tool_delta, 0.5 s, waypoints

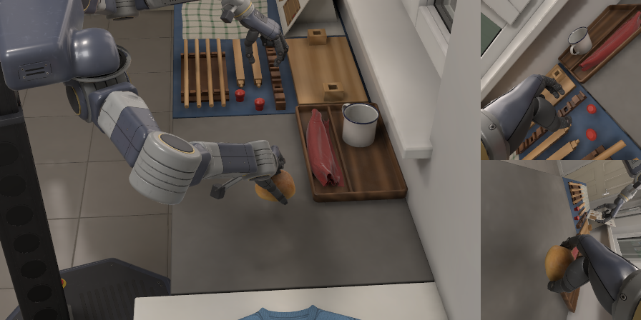R 74 1079 1232, 47 87 16, -32 0 95, 75, tips 15 4 125, 24 94 126, 6 93 126, -10 42 59, -22 41 54. L 60 1021 1674, 0 100 1, -99 0 11, 49, tips 15 -15 124, 24 -79 125, 6 -79 125, -10 -40 66, -21 -39 60. Base. Camera 1155, 0 63 78, 100 0 0

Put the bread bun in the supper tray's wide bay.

R328540596520500536485t500506500i500497500m500497500r500500500l501499501 L500500500500500500501t500500500i500500500m500500500r500500500l500500500 B500500500
